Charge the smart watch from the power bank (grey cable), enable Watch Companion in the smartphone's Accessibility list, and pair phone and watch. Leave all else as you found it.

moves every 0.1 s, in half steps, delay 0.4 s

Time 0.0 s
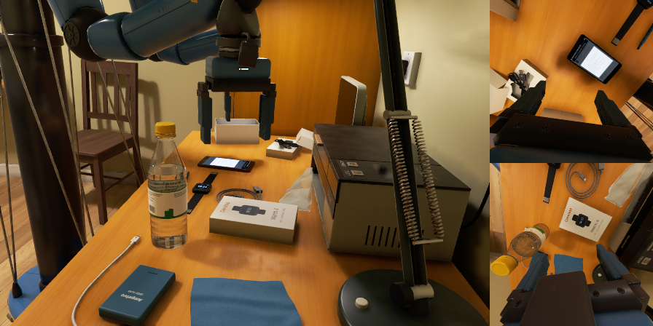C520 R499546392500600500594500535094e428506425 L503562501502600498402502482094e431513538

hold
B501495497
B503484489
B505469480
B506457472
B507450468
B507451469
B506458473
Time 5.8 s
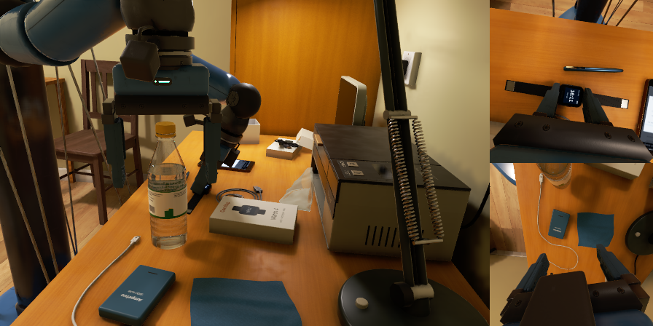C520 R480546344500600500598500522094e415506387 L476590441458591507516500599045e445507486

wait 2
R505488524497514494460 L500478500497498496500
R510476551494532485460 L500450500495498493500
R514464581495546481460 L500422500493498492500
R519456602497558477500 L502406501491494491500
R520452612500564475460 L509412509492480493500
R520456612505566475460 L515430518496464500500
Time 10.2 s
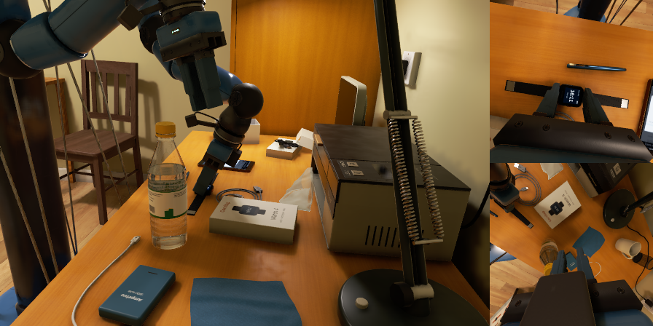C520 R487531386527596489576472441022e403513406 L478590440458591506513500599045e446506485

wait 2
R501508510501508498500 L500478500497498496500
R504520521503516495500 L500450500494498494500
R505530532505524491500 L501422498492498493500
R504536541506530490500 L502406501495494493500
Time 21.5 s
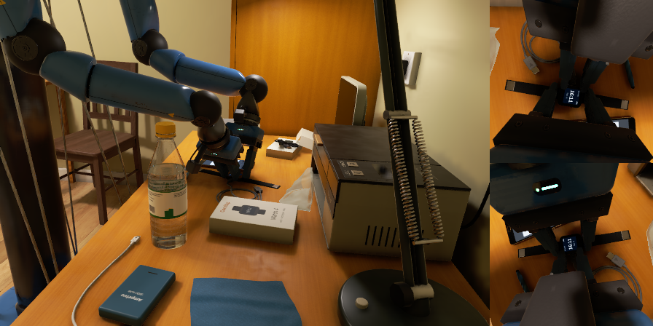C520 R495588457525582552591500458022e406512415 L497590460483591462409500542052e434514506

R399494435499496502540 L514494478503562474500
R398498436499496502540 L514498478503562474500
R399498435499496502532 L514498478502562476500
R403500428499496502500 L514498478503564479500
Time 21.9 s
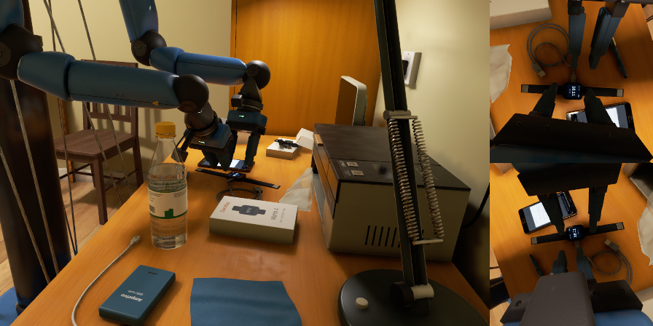C520 R486579450524582552591499458022e394515412 L499581461484592465419508558052e433514506

R412500416498496499500 L514498478504564480500
R425500405497496501500 L514498478504564480500
R438500397499496502500 L514498478505566482500
R456502391499496502500 L514498478506566485500
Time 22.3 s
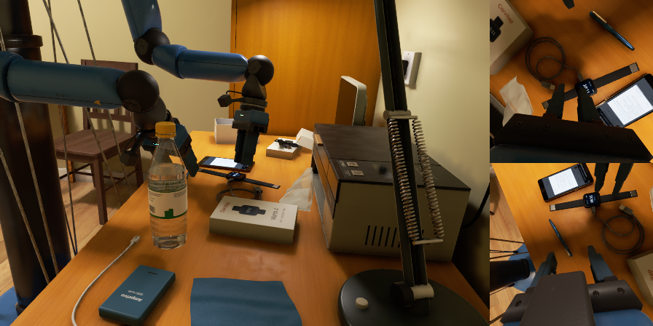C520 R464577435522583552592500461062e372516411 L502580456487596474457519589027e437513503

R469502384499496502500 L514498478506566485500
R475502381497496501500 L514498478507566488500
R478502380497496501500 L516498479509566489500
R483502378498496503500 L514496478508566490500
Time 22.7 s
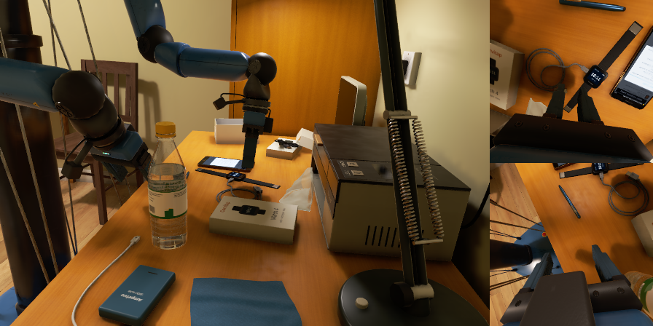C520 R447577415521583552593499463078e364514418 L505579451491598483508518598027e441511499

R493502377498496503500 L513496477508566490500
R512502381497494501500 L513498480508564493500
R532500385497494501500 L513498480509560496500
R553500392 L511498485506548497500
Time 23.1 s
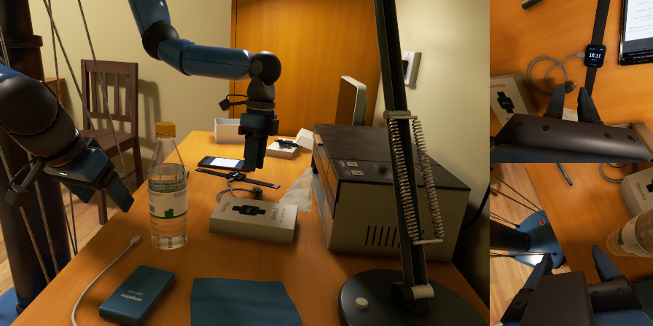C520 R441577389520583552594499466078e375516416 L509579446494600492557510582027e445509493

R571502402497496501500 L508498490504532497500
R577502415497496501500 L503498495503516499500
R576500426497498501500
R560498442497498501500 L499500502
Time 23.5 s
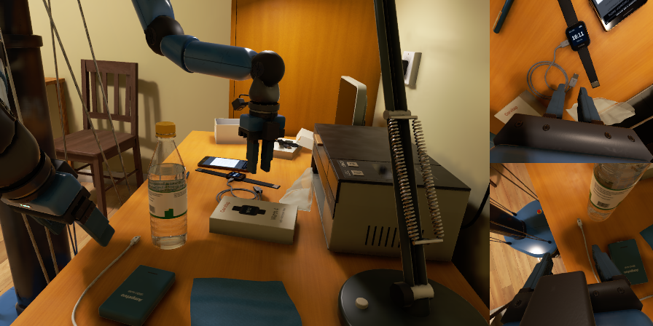C520 R443578363517584552595500469078e389515398 L512578442498600501589502545027e449506487

R540498461
R520500481
hold
hold
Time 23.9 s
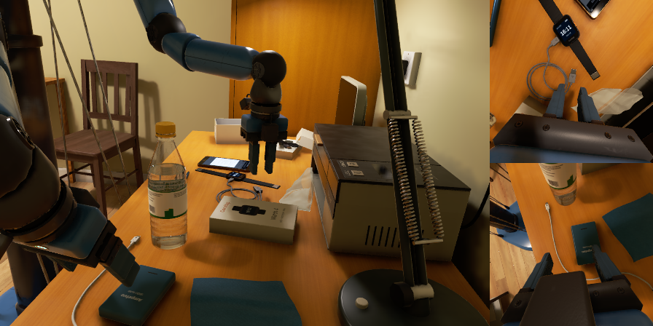C520 R459578344515584552596500472078e406506375 L512578440499600503595500531027e450504485

hold
hold
R502516508 L499518502
R505532516 L501538503
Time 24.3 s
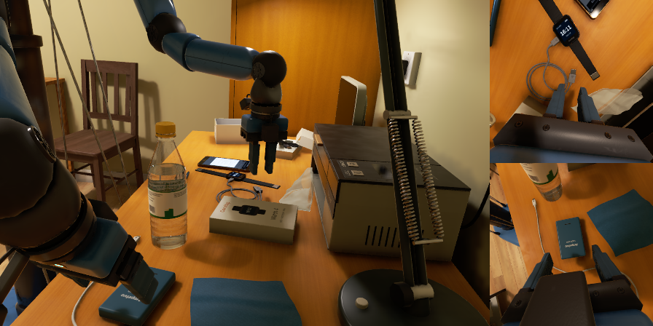C520 R465578338514585551596501472078e412499368 L513578440499600503595500531027e450504486

R505538519500498500500 L501546503
R505536519 L501542503
R504530514 L499534502501500498500
R502522508 L499524502
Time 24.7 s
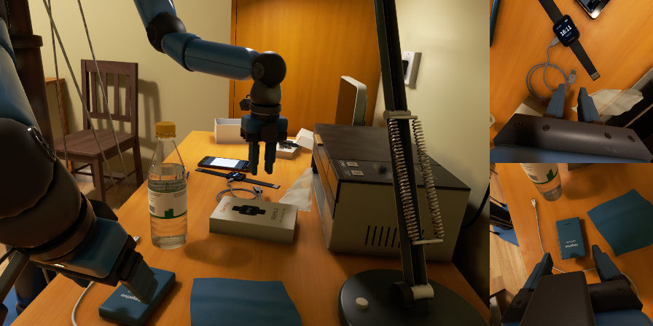C520 R465580339515585551596500472078e412500368 L512580440499600503595500531027e451504485

R502510505 L498512499
hold
hold
R500500500500500500460 L499500502500500500473
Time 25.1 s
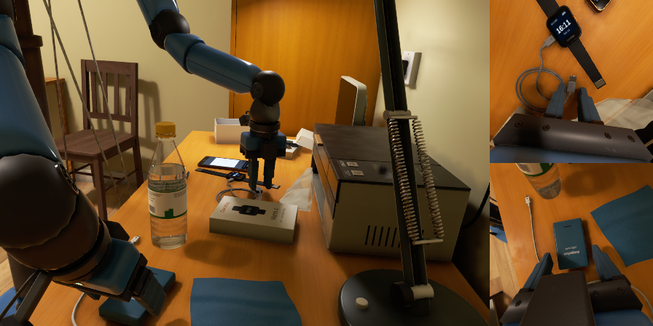C520 R466588343514585551596500473078e415497367 L512589441499600504595500531027e453503484

R500500500500500500460
R500500500500500500460
hold
R498498499500500500460
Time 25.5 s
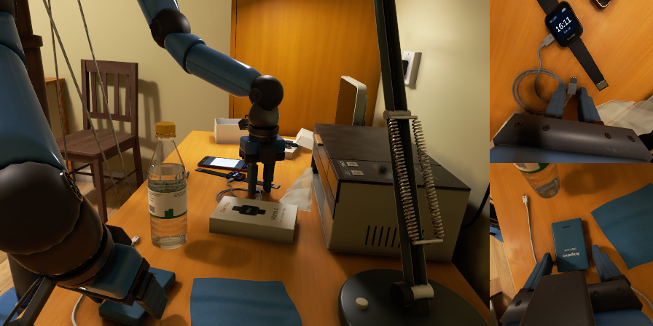C520 R467589344514585551596500473078e416497366 L512591441499600504595499531027e454502483

R500498500498500499490
R500500500500500500490
R499500502500500500490
hold
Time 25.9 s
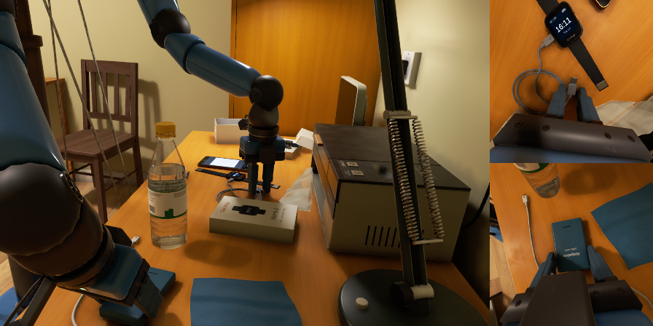C520 R467589344514585551596500473062e416497366 L512591441499600504595500531017e453502483

hold
hold
hold
hold
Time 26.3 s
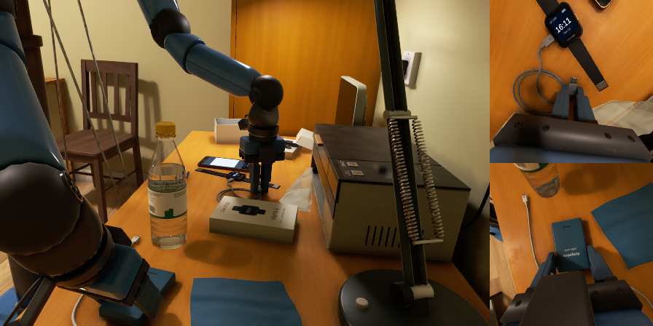C520 R467589343514585551596500473061e416497366 L512591441499600504595500531015e453502483

R489478499 L500480500
R476460502 L498462499500496500500
R449464526 L491454495498486499500
R424476549503498499500 L482454492500476500500
R411488565503496499500 L475468488500464500500
R412496575 L469490482500452500500
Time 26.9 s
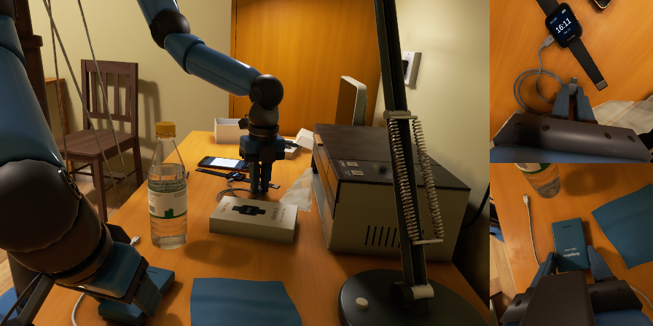C520 R466587343514585551596500473061e414499369 L512589441499600504595500531015e453503484

R428500588500502500500 L468500480499448502500
R449500600500506500500 L468500480499448502500
R475500610502512501500 L467500481500448500500
R498500615502516501500 L467500481500448500500
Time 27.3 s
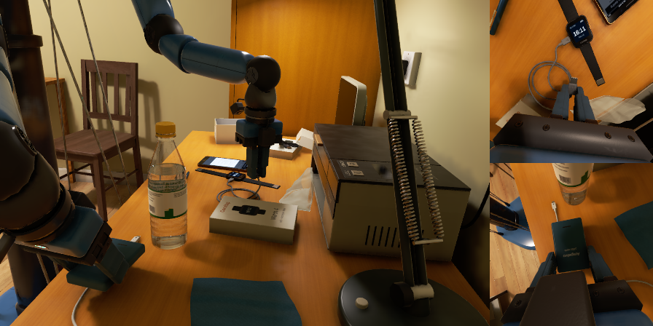C520 R451582352514585551597500474061e398511385 L509580439499600503588499548015e448506486

R512500614500526500500 L468498480500448500500
R521500610499538502500 L465500481499446502500
R529500596499550502500 L466500479497446501500
R534502579496558503500 L468500480500448500500
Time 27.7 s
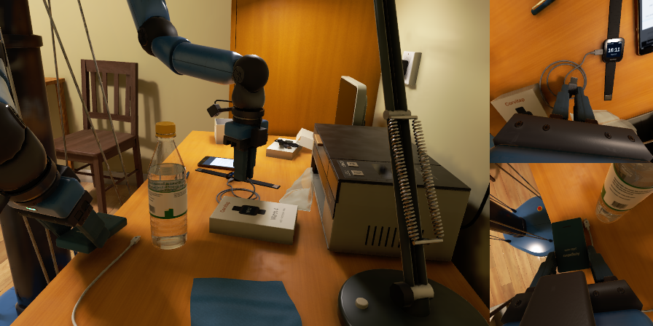C520 R440582374516585550595500469061e383516407 L502581435498600503562499579015e444507486

R535502565497562501500 L468500480500448500500
R533502555499562497500 L468500480500448500500
R533502548500560496500 L467502481500452500500
R530500544503556495500 L468504484500460500500
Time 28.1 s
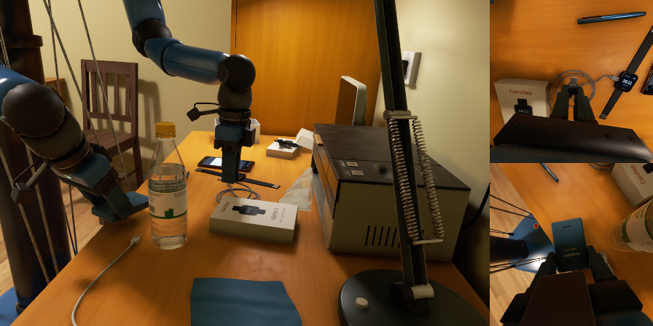C520 R444582398527586542583501444061e366515421 L494580430497600501525500597015e441508486

R525498537504544493500 L471512486499474502500
R518500526504532493500 L474518490
R510500515502518497500 L482514495500498500500
L493506501
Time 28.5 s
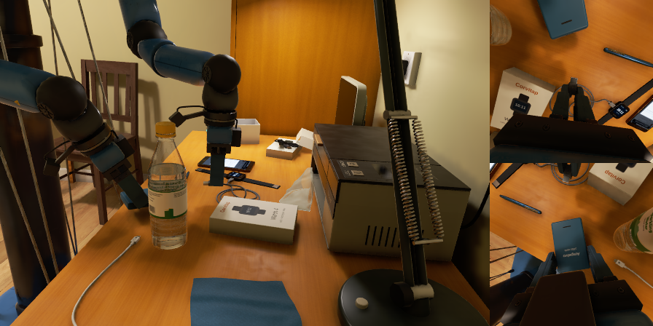C520 R451583411543587524549499413061e352511419 L487581426497600500486500599015e437509486

hold
hold
L489496496498512499500
L479494493498520499500
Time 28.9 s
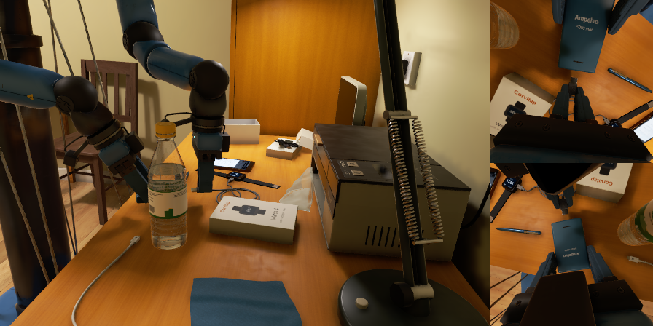C520 R455583417551585513526500403061e348510411 L481584424496600499475500597015e435510486

L482500495500516500500
L492508498
R504498500 L496508495
L499502493
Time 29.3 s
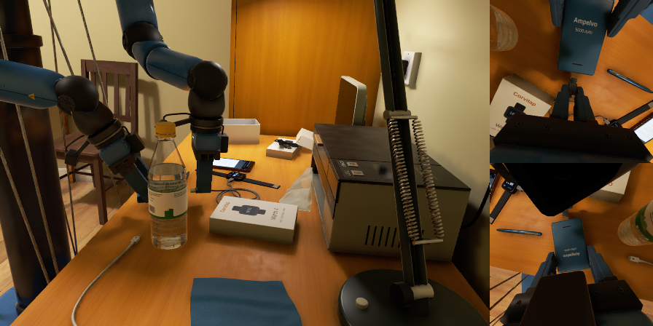C520 R455583417551585513525500403061e348510411 L480584423497600499478500598015e434510487

L500496491499498502500
L498496492499494502500
L494496499500486500500
R503498504501498498500 L489496503500482500500
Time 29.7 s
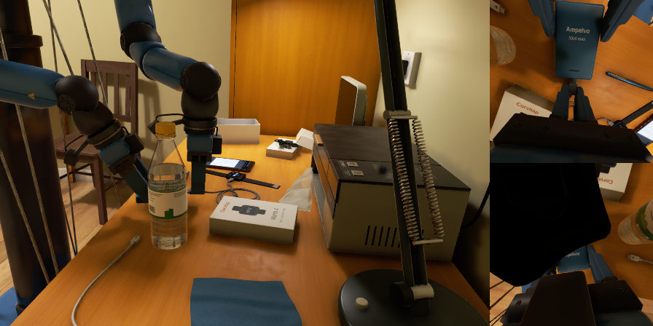C520 R454583417550586513525500403061e348511411 L478584422497600499485500599015e434510486

L486496504499488502500
R507500504502500497500 L486498501498494503500
R511500504 L485498498497498505500
R514498503500500496500 L486498497
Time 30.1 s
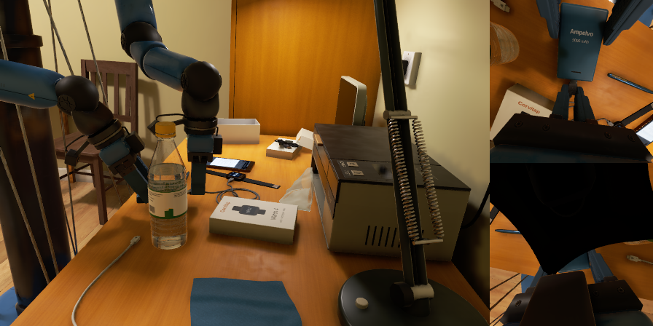C520 R455583416551585513525500403061e348510411 L478584422497600500480500598015e434510486

R517498503 L486498497499500506500
R519498504500498496500 L482498495498500508500
hold
R520496504503500495500 L482498495
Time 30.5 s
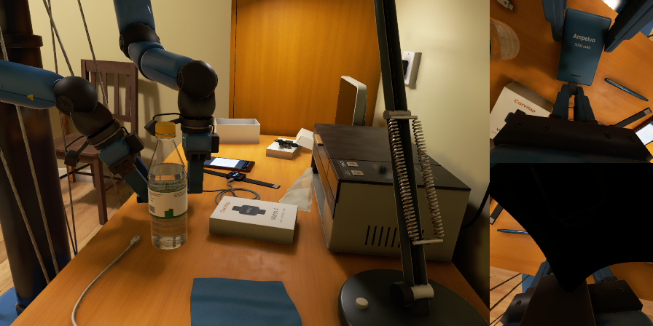C520 R455583417552585514525500403061e348510411 L476584422497600499474501597015e432511487

hold
R520496504
R519496504 L484500496
R512496502500500496500 L490500497500500504500
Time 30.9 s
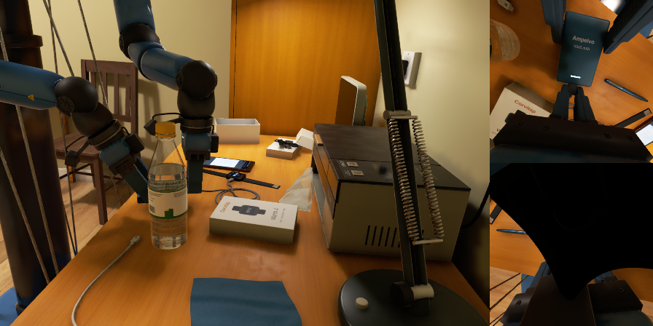C520 R455583417552585513525500403062e348510411 L476584422497600498474501597015e432511487

R506496501498500499500 L496498500499500502500
R503496499 L499500502
R500498500500498500500 L502500501500500500500
R498500499 L503500502
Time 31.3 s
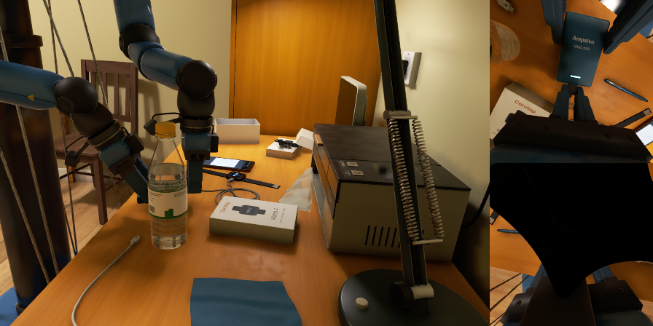C520 R455583417552585514525501403061e348510411 L476584422497600498475501597015e432511487

R498500499500500500500
hold
hold
R498506499 L500508500500500500511
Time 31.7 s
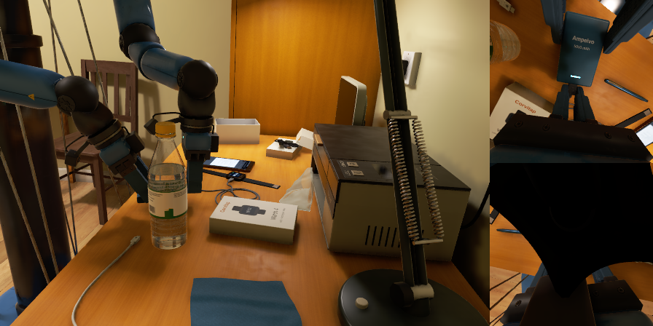C520 R455583417551585513525500403061e348510411 L476583422496600498475501597015e432511487

R500514500 L499516502
R502518501 L500520500
R502518501 L500518500
R500516500 L500510500
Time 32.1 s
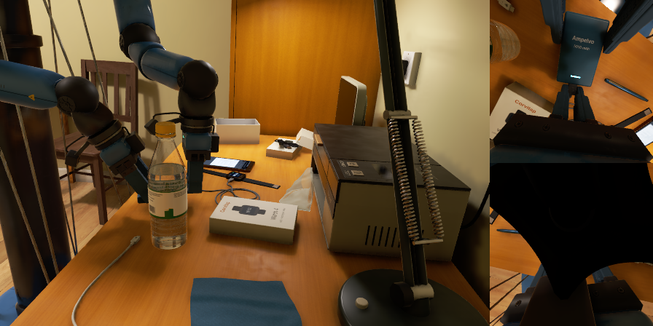C520 R455583417551585514526500403061e348511411 L476584422496600498475501597015e433511487

R498516499500500500512
hold
hold
hold
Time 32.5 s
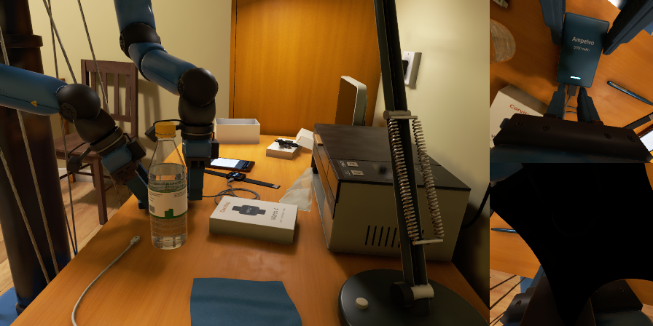C520 R455587417551585513525500403061e350511411 L476587422496600498475501597026e433511487

hold
hold
R492474498 L504474505500498500500
R486448504500498500500 L509454517497492501474
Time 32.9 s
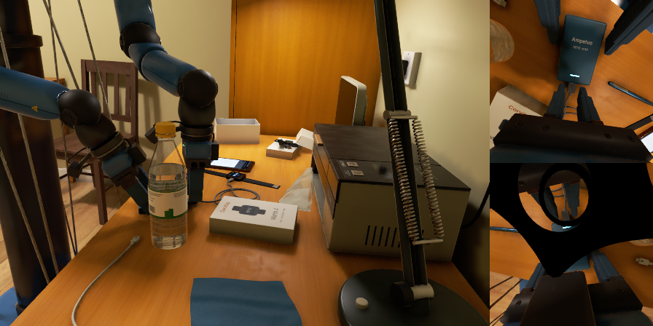C520 R455589417551585513525500403073e350511411 L476588422496600498475501597026e433511487

R499446538496482500500 L527464550488476505500
R518458579494462499460 L547484584480458507500
R536476607492450498460 L558496601476450510500
R546496619492446498460 L561498605476448514500
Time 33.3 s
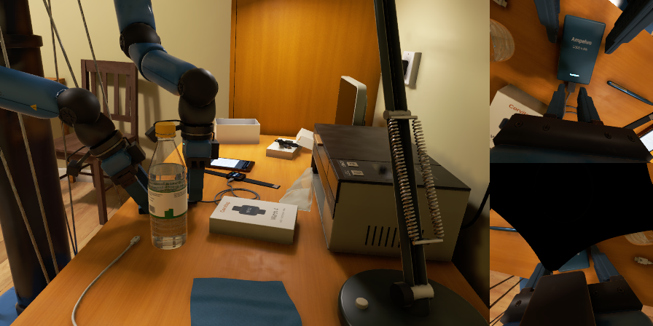C520 R455587417551585513526500403073e349511411 L477586423496600498474501597026e433511487

R550504624493444496500 L562498603477448517500
R550502624494444494500 L560498602477450517500
R548502623495444493460 L557498603478450520500
R547502625497442489460 L557498603479452525500
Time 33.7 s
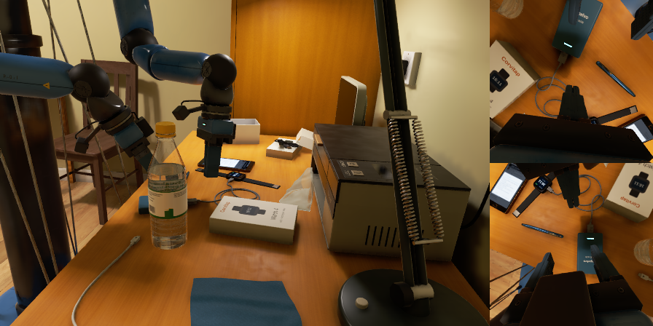C520 R458578431548585522548495412073e353512405 L485580438494598484449511585000e429514500

R546502622500444488466 L558496601479454525500
R544502614500448488500 L557496596482458524500
R535500588499460490500 L543498574486468522500
R525500562500472491500 L529496551491478516500
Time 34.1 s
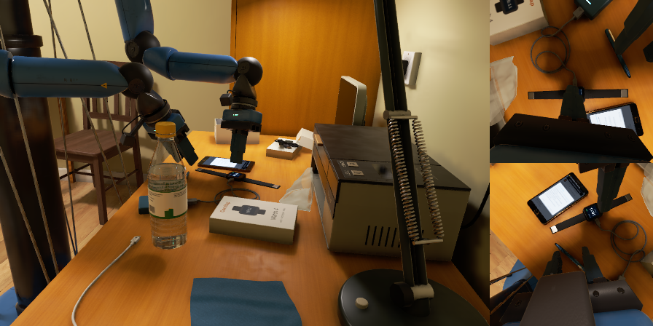C520 R469578458539585535579488440034e373516407 L499580461491592463418514556000e429515508

R513498530503486495500 L514496524496490507500
R502498508 L502498505
hold
R498498499500500500500
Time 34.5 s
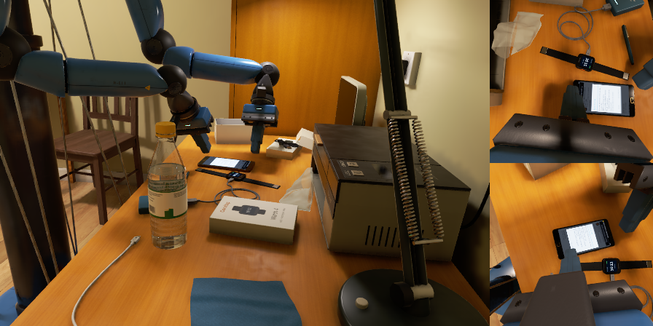C520 R478579482531583547594480473000e391516416 L511579482488583446404503527000e440513513

hold
R502504501 L501502498
R511516501 L501516489
R517526503 L501530478501498503500
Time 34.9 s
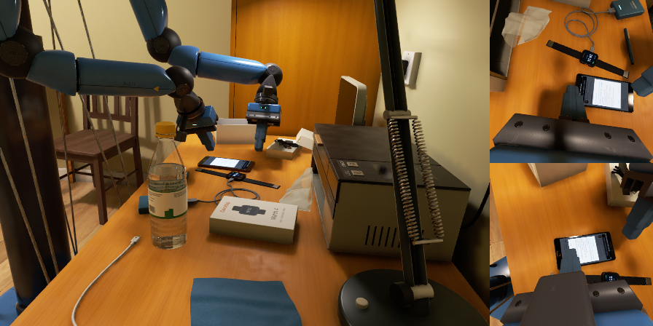C520 R479579486530582550595478479000e394515418 L512579485488582444402501522000e442512514

R519530504 L499536472
R515530502499500502500 L498536476
R509526500 L493530487
R503520499 L493522496
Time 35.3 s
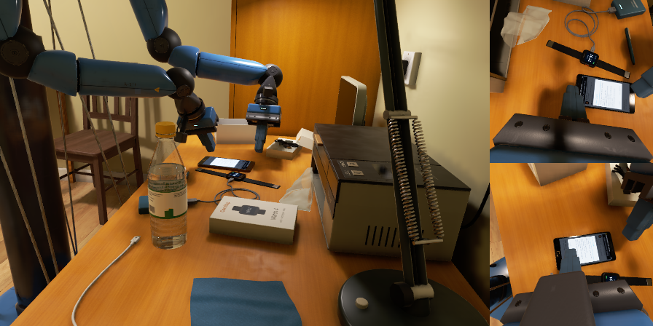C520 R480580487529582549595478479000e395515419 L512581484488582444403501522000e442512514

R500510500
R498504499 L497502501
R497490496
R497476494 L502500501
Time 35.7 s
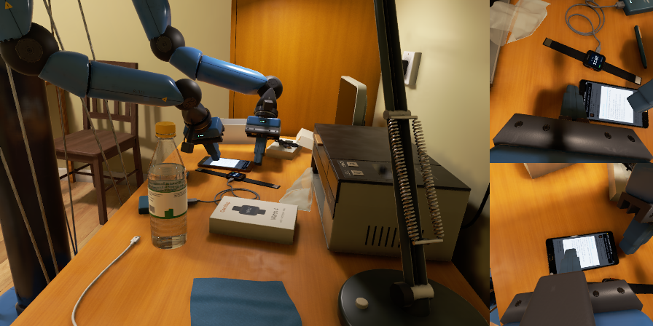C520 R483587487529582549596479479000e400514421 L512588479487582444402499522000e445511512

R497470494
R495472493
R496484495
R498494499
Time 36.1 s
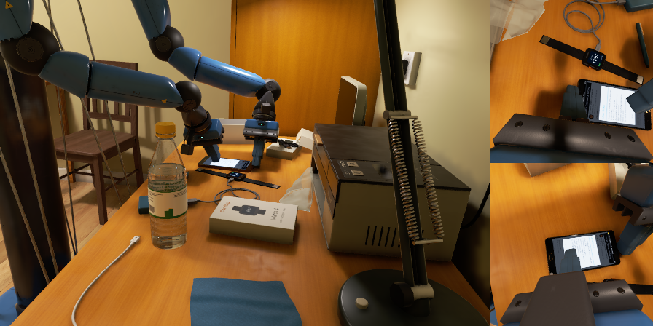C520 R483587487529582549596479479000e400514421 L511590479487582444402500521000e445511512

hold
R500500500
R499502502
R496508511
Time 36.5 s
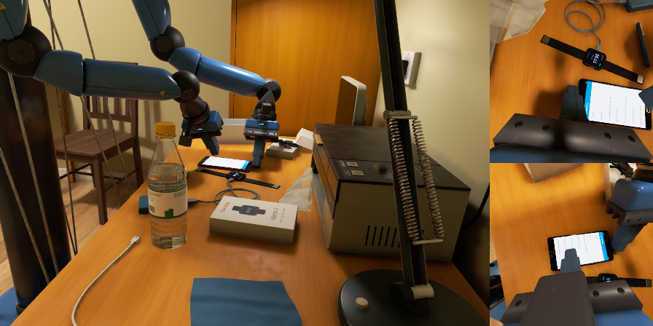C520 R482582485529582549596479479000e397514419 L511590479487582444402500521000e445511512

R494516524501500498500
R493520526
R492520523
R495520513
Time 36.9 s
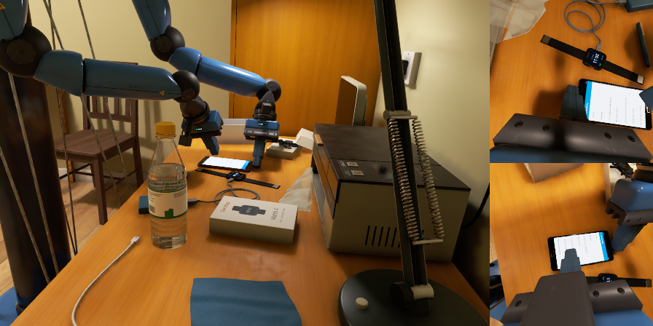C520 R482582485529582549596479479000e397514419 L511590479487582444402500521000e445511512

R500522504
R505514498
R507510495
R511510492
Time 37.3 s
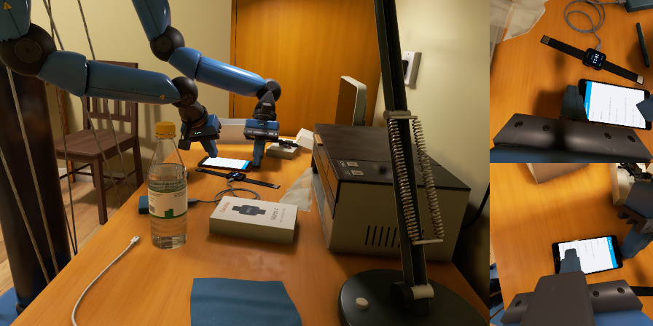C520 R481586491529582549595478479000e399514422 L511590479487582444402500521000e445511512

R517510491
R521510491
R521510491
R520510493
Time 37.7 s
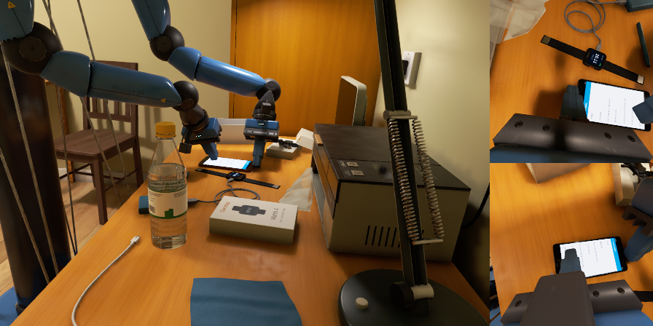C520 R481588492529581550595479479000e400513423 L511590479488582444402500521000e445511512

R523512492
R526510494
R526512494
R528512495
